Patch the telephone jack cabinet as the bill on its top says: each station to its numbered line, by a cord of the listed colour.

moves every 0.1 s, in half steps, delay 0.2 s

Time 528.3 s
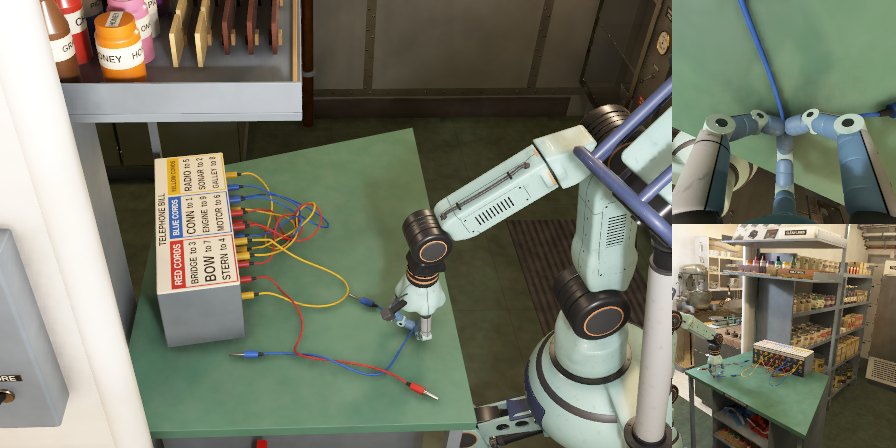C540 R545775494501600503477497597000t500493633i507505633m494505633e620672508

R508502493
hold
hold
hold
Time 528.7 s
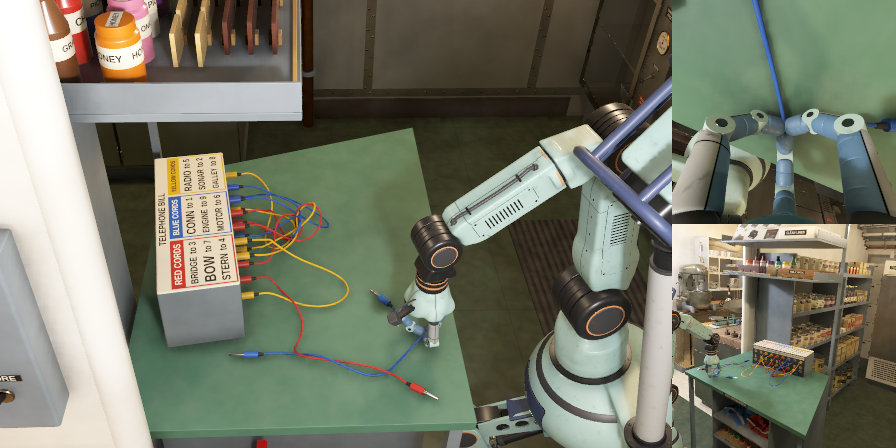C540 R548775491502600503483497598000t500493633i507505633m494505633e622671509

R500498500t500508494i489493491m511493490
Rt500499497i498498495m502498495
Rt500489500i508504499m491504499
Rt500485501i511506501m487506500
Rt500486501i511507501m487508501
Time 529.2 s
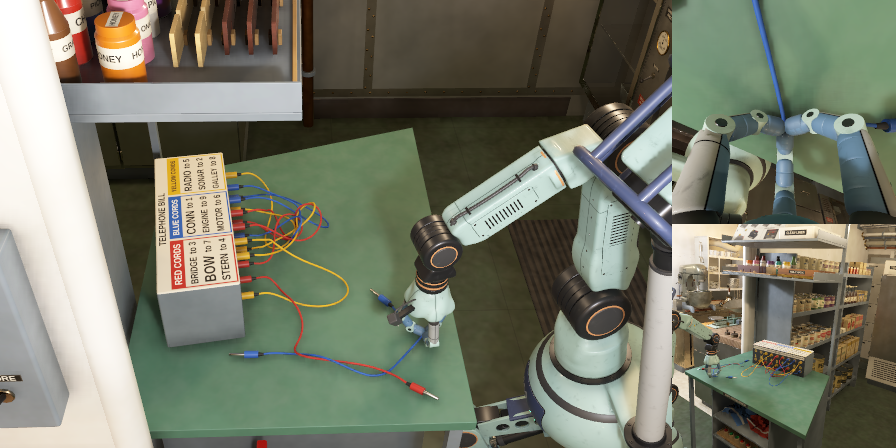C540 R548775491502600503483497599000t500492632i508505632m494505633e622671509

Rt500494500i507504501m493504501
Ri502502500
R500496500
R500484500
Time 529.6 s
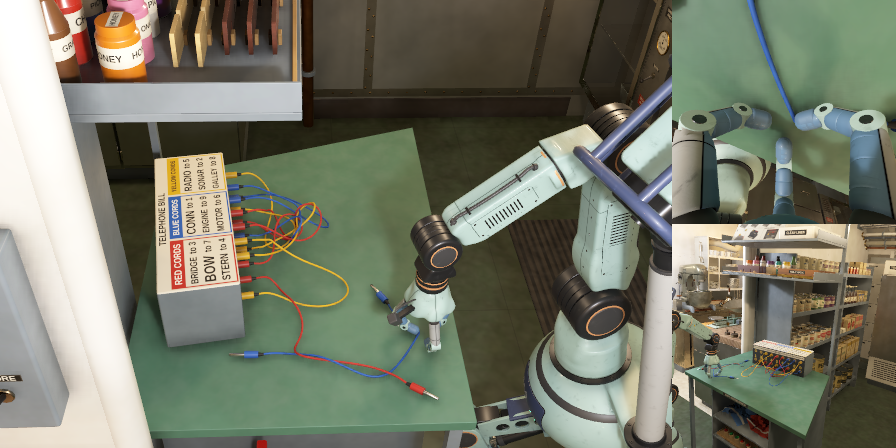C540 R548775491502600503483497598029t500477632i519511632m481511632e622671509

R496470499500498500500
R479456495500484500500
R461448491502468499500
R435458485503446497500
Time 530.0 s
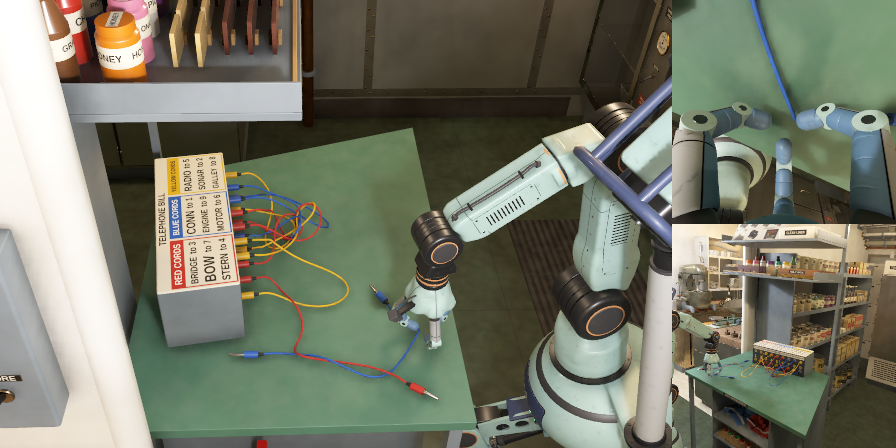C540 R548771491502600503482497598029t500478632i519512632m481511633e623671509

R412470479503428497500
R400480477505418496500
R398484475505416496500
R396486476504414499500
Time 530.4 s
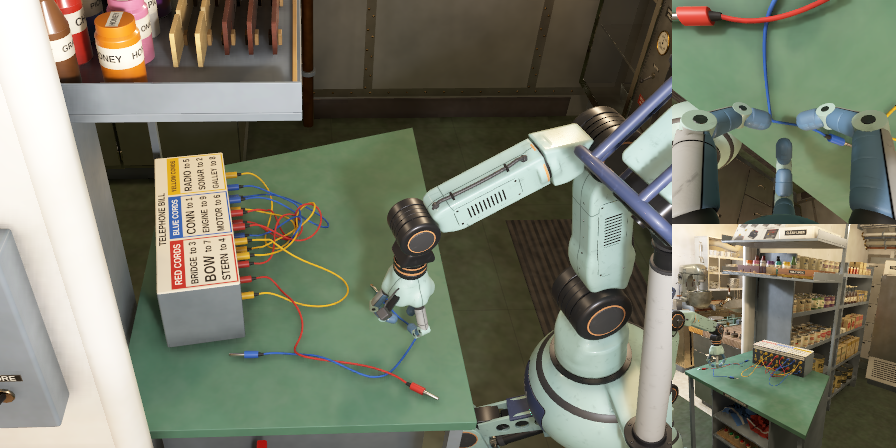C540 R534762487502600506446496584029t500478632i519512632m481511633e613673507

R398490475504414501500
R400496477503414501500
R402502476500414500500
R399506475500412500500
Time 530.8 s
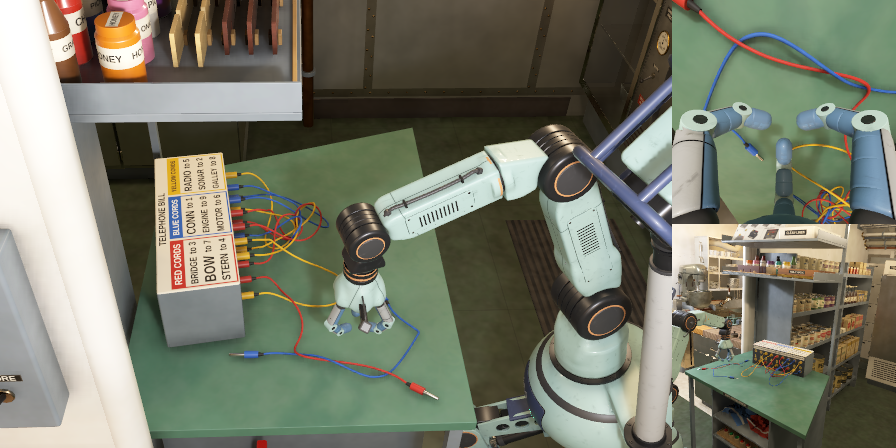C540 R512758482499599510406495534029t500478632i519512632m481511633e594679501

R402508476503416501500
R401508480503424501500
R402508488501436504500
R401510502503454508500
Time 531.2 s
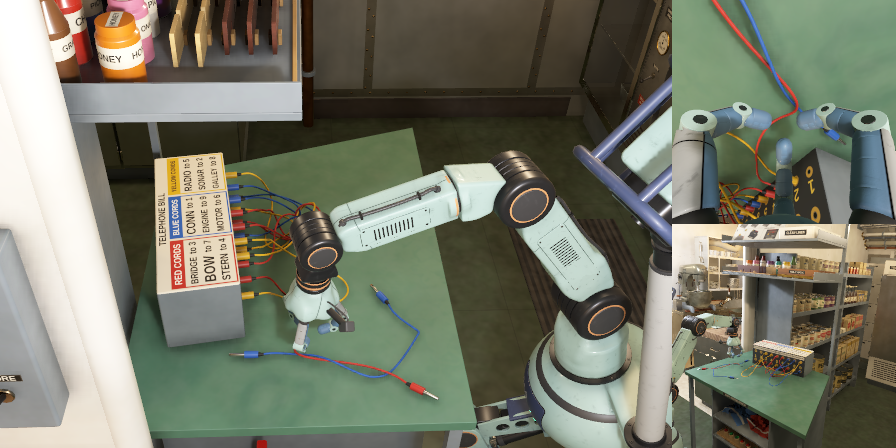C540 R490759476494599509405497470029t500478632i519512632m481511633e577689496

R406510511503472509500
R428510511503486509500
R455506510503494508500
R481500505
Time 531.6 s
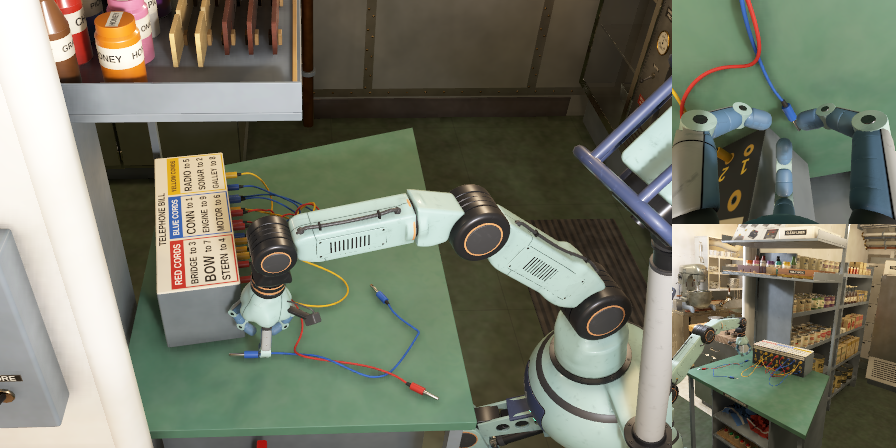C540 R469761475488599508422495438029t500478632i519512632m481511633e561705492

hold
R498500501
hold
R500500500
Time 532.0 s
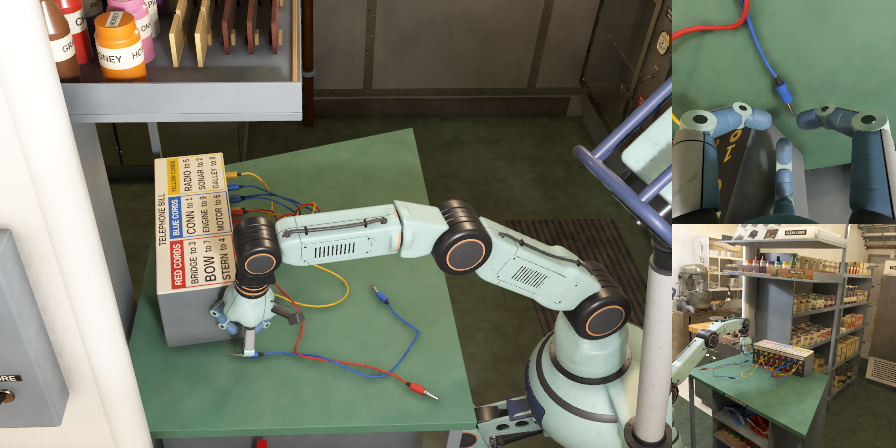C540 R462762476485598508424493436029t500478632i519512632m481511633e556711491

R510500498
R518500498
R523500498
R521502499498502501500
hold
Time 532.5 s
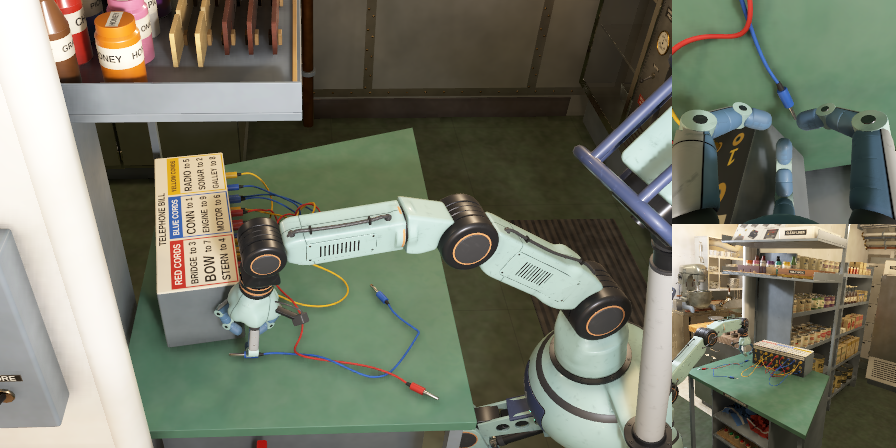C540 R465762476484598508424493436029t500478632i519512632m481511633e558708492

hold
R500500500
hold
R500502500
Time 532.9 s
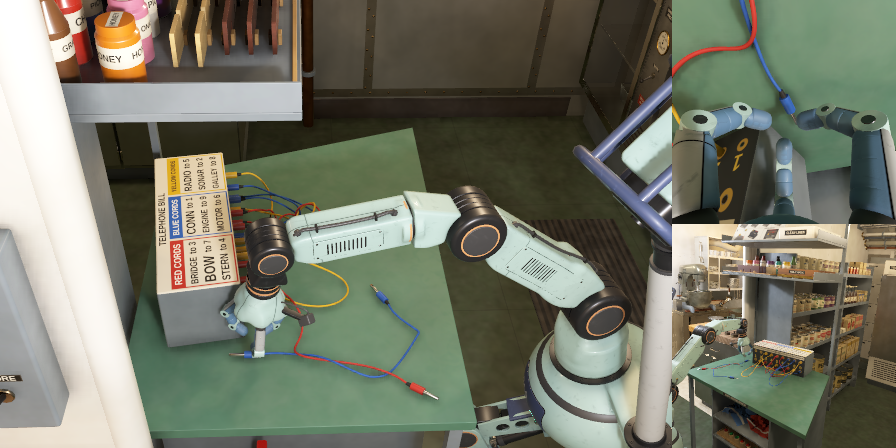C540 R467763476484598508423493436029t500478632i519512632m481511633e561704493

R498512501
R499524503
R498538507502498499500
R496548508
R497544503
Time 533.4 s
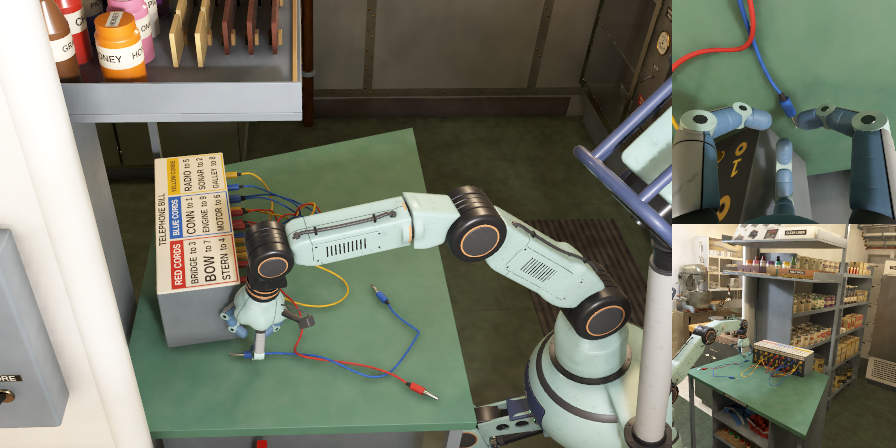C540 R467765476484598508423493436029t500478632i519512632m481511633e561704493

R501534502
R500520500
R500510500
R500504500
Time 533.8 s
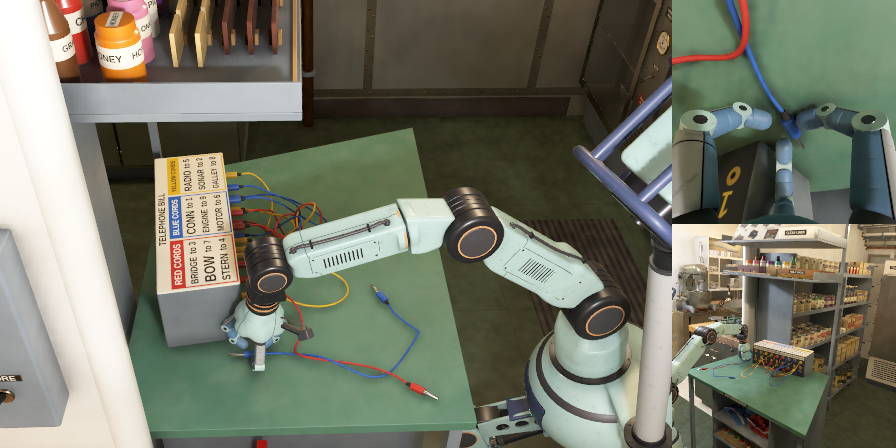C540 R466774477484598508424493436029t500478632i519512632m481511633e561705493

Ri501500501
hold
hold
R500504500t500505500i497497501m504497500
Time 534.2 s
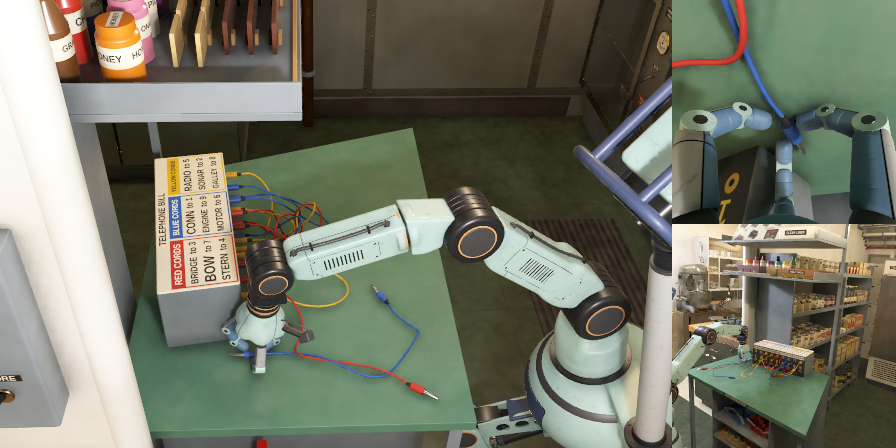C540 R467775477484598508424493436028t500478632i518511632m481511633e561705493

hold
Rm505497500
Rt500503500i497498501m505498500
Rt500503501i501500501m505498500
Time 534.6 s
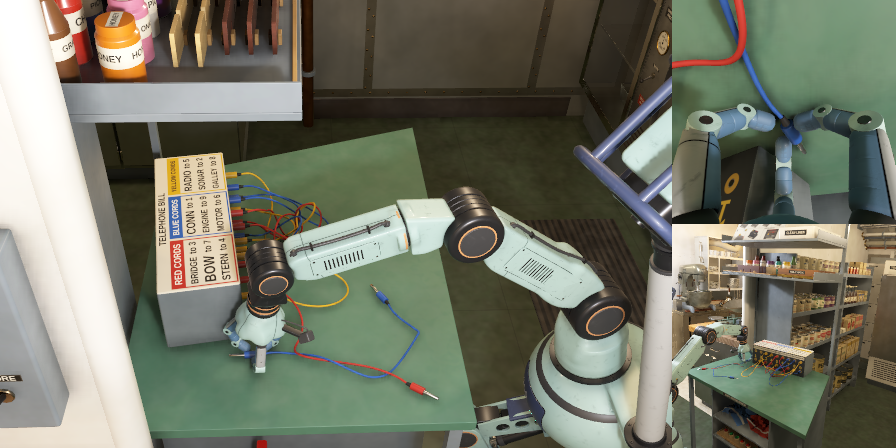C540 R467775477484598508424493436021t500482632i516510632m483509633e561705493

Rt500504500m505498499
Rt500504500m501500499
Rt500504500
R500506500t500504500
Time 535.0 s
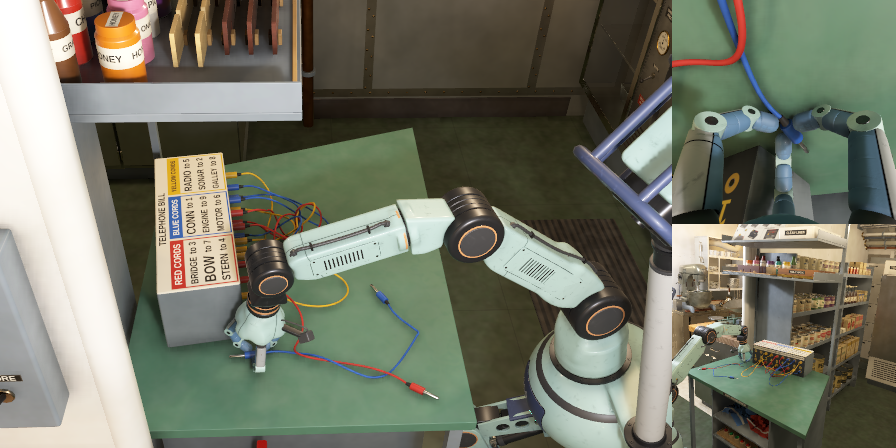C540 R466775477484598508424493436016t500486633i516509632m487507633e561705493

Rt500502500
Rt500503497i494497497m508496495
Rt500508493i488493492m514492490
Rt500511491i483490488m517491487
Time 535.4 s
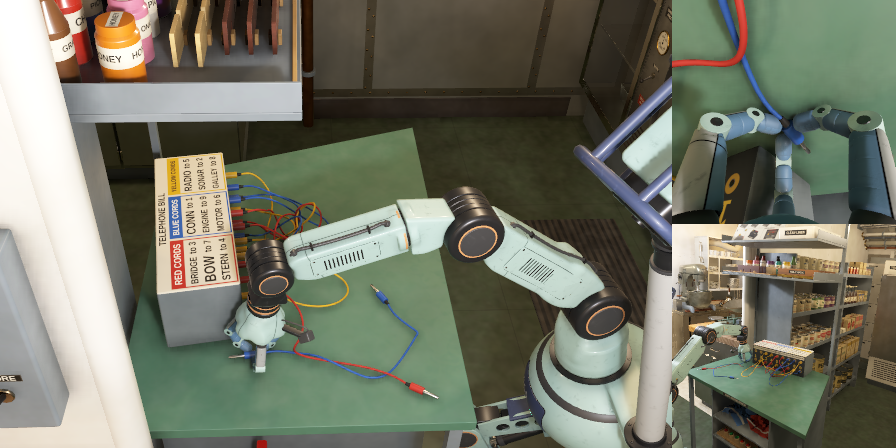C540 R467775477484598508424493436014t500489633i516510632m486507633e561705493

Rm514495490
Rt500509494m513496490
Rt500509494
hold
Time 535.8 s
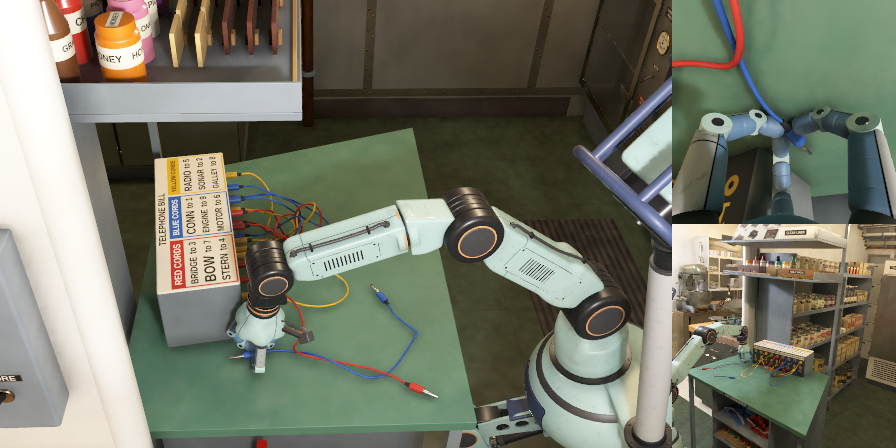C540 R467776477484598508424493436007t500492630i514510630m491501629e561705493

Rm513496491
hold
hold
hold
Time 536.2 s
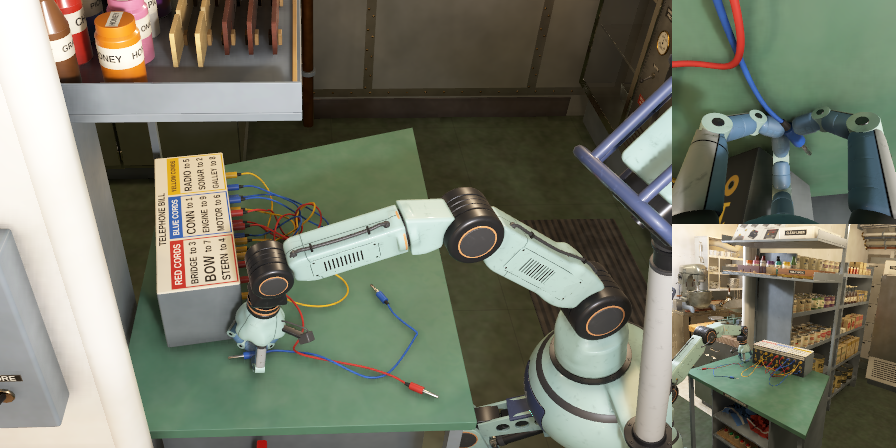C540 R467776477484598508424493436006t500492630i514510630m492501629e561705493

hold
R504486499500502500500
R511470494500506500500
R531452485496516501500t500507496i489491494m510498494
R553444475494528502500t500506496i489492494m509499494
